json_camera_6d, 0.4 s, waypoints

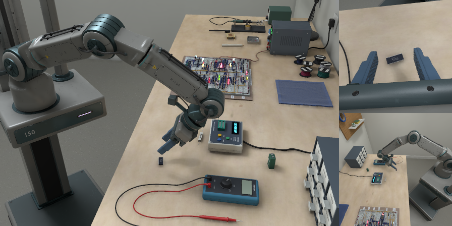R -17 99 1127, -62 57 54, 20 -55 81, 55. Camera 771, -2 -84 -54
{"arm": {"position": [-0.017, 0.099, 1.127], "rotation": [-0.758, -0.610, -0.232, 0.196, -0.552, 0.810], "gripper": 0.055}}

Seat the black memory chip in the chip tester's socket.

{"arm": {"position": [-0.009, 0.104, 1.135], "rotation": [-0.785, -0.503, -0.361, -0.025, -0.556, 0.831], "gripper": 0.055}}
